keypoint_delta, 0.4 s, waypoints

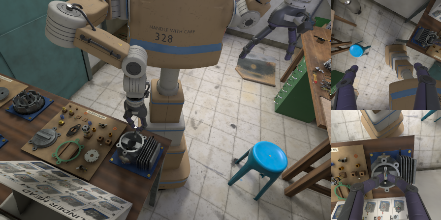R -51 645 477, 0 100 0, 87 0 -48, 3, tips 0 -11 145, 0 9 146. L 341 305 528, 0 100 0, -100 0 -9, 126, tips 0 75 146, 0 -74 147. Base. Camera 790, 8 74 67, 99 -10 0

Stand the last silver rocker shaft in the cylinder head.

R499540500507500497499499502t500519490i500471483 L500500500500500500500500500
